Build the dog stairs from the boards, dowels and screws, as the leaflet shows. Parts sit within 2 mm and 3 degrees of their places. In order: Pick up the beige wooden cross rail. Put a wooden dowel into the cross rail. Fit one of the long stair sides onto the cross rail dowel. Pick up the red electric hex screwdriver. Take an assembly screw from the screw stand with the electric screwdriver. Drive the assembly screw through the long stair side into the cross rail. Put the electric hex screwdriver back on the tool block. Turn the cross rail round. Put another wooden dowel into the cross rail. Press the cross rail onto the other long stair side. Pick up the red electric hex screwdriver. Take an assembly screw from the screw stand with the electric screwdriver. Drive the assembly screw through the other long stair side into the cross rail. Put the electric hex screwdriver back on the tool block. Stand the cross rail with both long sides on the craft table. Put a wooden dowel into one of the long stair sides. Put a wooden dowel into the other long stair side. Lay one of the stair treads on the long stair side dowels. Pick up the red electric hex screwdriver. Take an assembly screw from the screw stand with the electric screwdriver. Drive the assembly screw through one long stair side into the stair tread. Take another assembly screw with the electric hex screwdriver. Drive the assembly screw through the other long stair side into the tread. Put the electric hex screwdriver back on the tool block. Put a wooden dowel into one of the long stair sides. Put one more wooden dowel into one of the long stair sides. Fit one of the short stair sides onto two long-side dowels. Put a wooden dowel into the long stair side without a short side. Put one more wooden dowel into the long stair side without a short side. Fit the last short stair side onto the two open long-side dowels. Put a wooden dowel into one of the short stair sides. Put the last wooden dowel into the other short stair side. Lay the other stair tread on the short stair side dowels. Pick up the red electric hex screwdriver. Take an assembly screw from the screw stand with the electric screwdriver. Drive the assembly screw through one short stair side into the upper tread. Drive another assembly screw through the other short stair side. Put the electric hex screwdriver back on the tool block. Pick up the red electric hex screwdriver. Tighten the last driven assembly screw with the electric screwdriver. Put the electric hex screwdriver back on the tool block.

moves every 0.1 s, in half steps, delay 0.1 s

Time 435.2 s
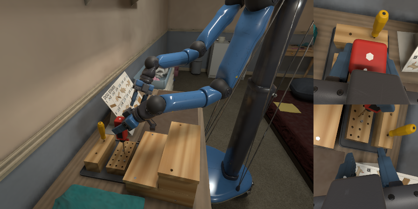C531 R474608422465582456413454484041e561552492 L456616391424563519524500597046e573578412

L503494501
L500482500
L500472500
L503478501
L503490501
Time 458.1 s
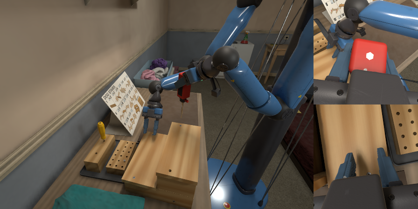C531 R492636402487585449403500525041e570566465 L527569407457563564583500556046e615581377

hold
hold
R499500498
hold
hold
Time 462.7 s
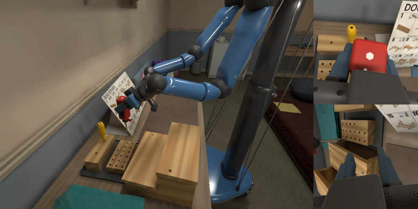C531 R472622441467566433501571570041e563561508 L457599400427563525530498595046e573578414

R505482460481522478500 L501530404497476499500
R507484459481522478500 L502528412497478499500
R507484459481522478500 L503530441497484499500
R506484462482520477500 L504532471498490501500
R507482463482520477500 L505520491
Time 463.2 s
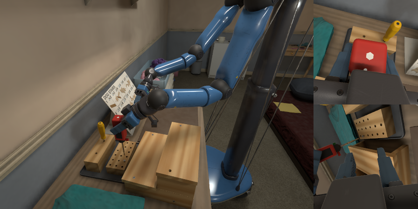C531 R473619431466562429528579555041e563559504 L457607379424564511513499599046e572577410

R508482465481520478500
R508486470484516481500
R507490477489512485500
R504494489494506492500 L501498502
hold
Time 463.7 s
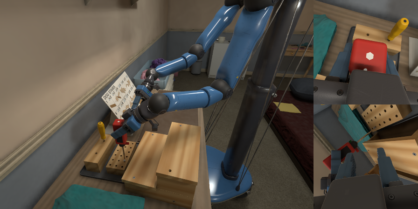C531 R474615422466557426551578537041e563558501 L457610378423564509511500599046e573578411

R500498500
hold
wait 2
R503498501
hold
hold
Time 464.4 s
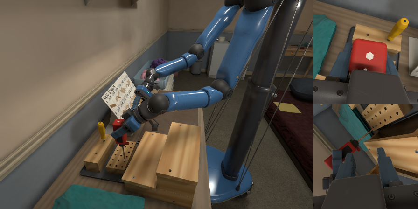C531 R475614422466557425552578536041e563558501 L457610378423564509511500599046e573578411

hold
L498506501
L496514502
L499512503
L503510501
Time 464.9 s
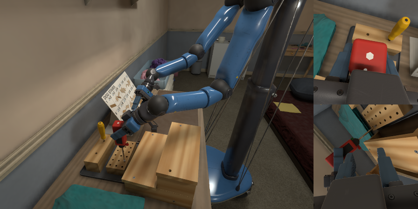C531 R475614422466557425552578536041e563558501 L457613378423564509511500599046e572577411

R503498501 L503508501
L503508501
hold
L502504499
hold
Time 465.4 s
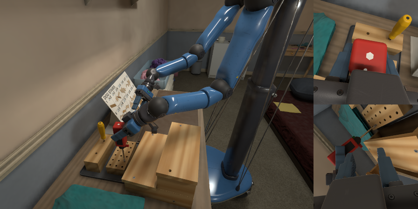C531 R475614422466557425552578536041e563558501 L457614378423563509511500599046e573577411

L500504500
L500502500
L500496500
L500488500
L500478500
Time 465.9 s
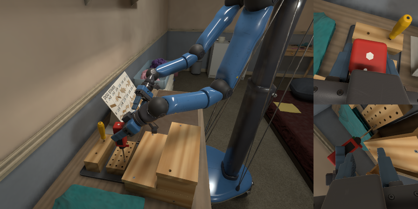C531 R475614422466557425552578536041e563558501 L457614378423564509511500599046e573577411

L500472500
L501468502
L501464502
L500462500
L502462499
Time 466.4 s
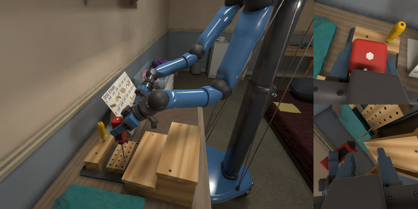C531 R475614422466557425552578536041e563558501 L457605378423564509511500599046e572577410

L502464499
L500466500
L500476500
hold
hold
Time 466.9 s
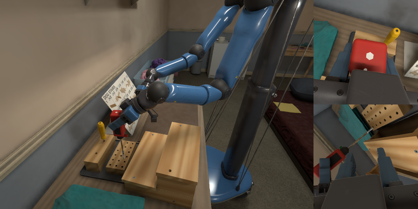C531 R475614422466557425552578536041e563558501 L457599378423564509511500599046e571577410

hold
R489480501497500504500 L498476496496500502500
R479460501497500508500 L493452490493502503500
R475454503495502509500 L483436475485502510500
R479460503497502508500 L477432462477502513500
R487474502498500505500 L478436464477502513500
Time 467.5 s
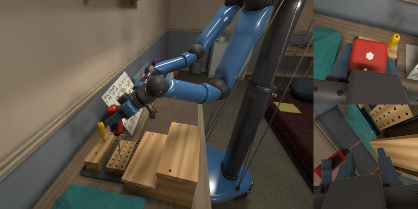C531 R471608422463554424548581534041e562558501 L455591375421561506512506599046e569576409

L483448473481500511500
L490470485488500508500
hold
L503498501500500500500
hold
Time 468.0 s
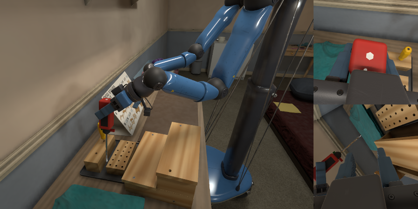C531 R469605422462552424547582533041e562558502 L451580369417555498512521597046e566575406

B499499501
B494498510
L503496501 B485496526
B475493542
B468491554
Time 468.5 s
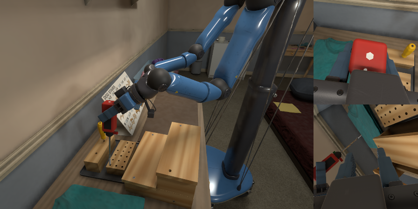C531 R475606415467553422545582535041e566558498 L459581361417556494507521598046e577575403

B464490561
B464490561
B469491554
B476493543
B486495526
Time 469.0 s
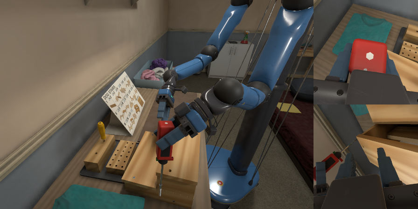C531 R510604387482553417536582544041e578558488 L505580331419555478487520597046e606575397

hold
hold
hold
hold
R506496499
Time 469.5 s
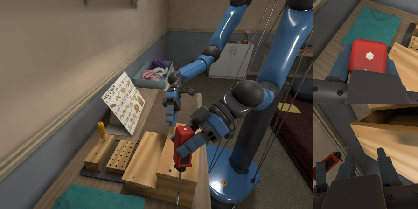C531 R515605383486552416535582545041e581558487 L513581327421556474483521596046e613575397

hold
hold
hold
hold
hold
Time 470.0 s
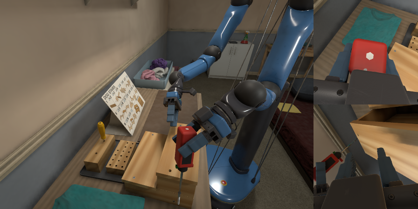C531 R516605383486552416535582545041e581558486 L514580327421555474483521596046e613575397

R503500501502494508500 L495476509505502497500
R508498503504488518500 L491450518509506496500
R511496504508484525500 L485432525513508496500
R511498504509482527500 L482426531515508495500
R509500505509482527500 L482436537518508496500
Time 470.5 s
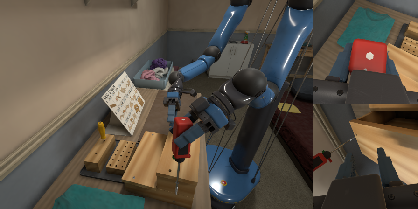C531 R517605383486554417518584551041e582559487 L511570331422560482487513598046e606571391

R507500505509480529500 L485458538521508497500
R507498505509480529500 L491492528516504497500
R509498505509480529500 L496516515508502498500
R511500504509480529500 L502516508
R510500506509480529500 L504504503501500502500
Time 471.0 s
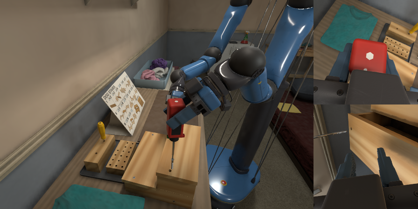C531 R519605385487557419489580558041e584560488 L508565338423564493492500600046e603569389

R510500506509480529500
R510500506509480527500
R507498505509480527500
R508500507509478529500
R510500506509478529500
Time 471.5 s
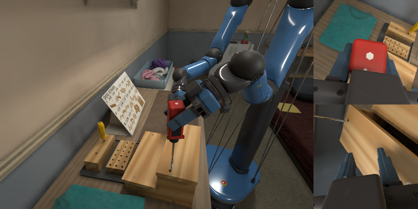C531 R521605386486560422454566559041e586562489 L508566338423563494492500600046e604569390

R510500506509480527500
R508500507509480527500
R509500509510478526500
R509500509511478528500
R509502509509480527500
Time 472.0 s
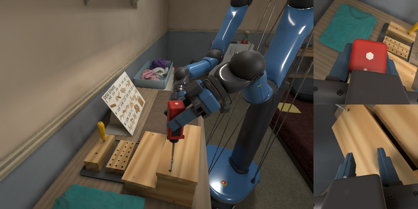C531 R523605388486563424429547553041e588563490 L508566338423563494492500600046e604569390

R507502510509480527500
R507500510510478526500
R507500510510478526500
R507502510510478526500
R509502509510478526500
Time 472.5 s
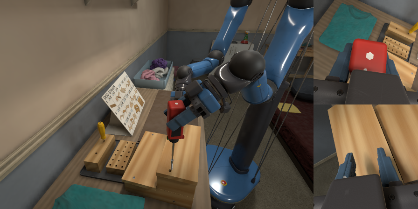C531 R525606391484567427409519538041e590565491 L508566338423563494492500600046e604569390

R507504510510480526500
R506520508510484520500
R504532505506490513500
R503524501
hold
